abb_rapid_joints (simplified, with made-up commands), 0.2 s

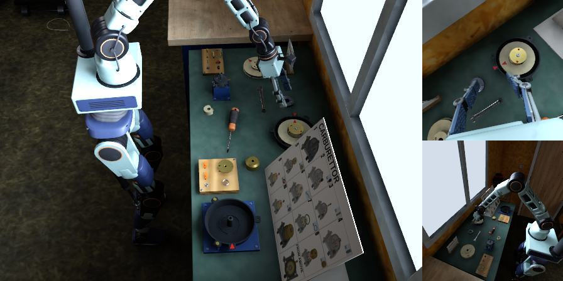R joints -13 39 -18 107 8 12 17, 615 -58 111, 39 -16 -91, -39 -92 0, 76. Torso joints 443. Camera 252 -1069 1160, 6 62 -78, 99 -10 -1
MoveAbsJ [-12.9,39.2,-18.2,107.1,7.9,12.3,16.9], v10, fine, tool0;
g_MoveTo 76.0;
Set_torso [443.3];

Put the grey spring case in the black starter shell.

MoveAbsJ [-16.2,42.2,-17.6,102.4,7.7,13.5,17.7], v300, fine, tool0;
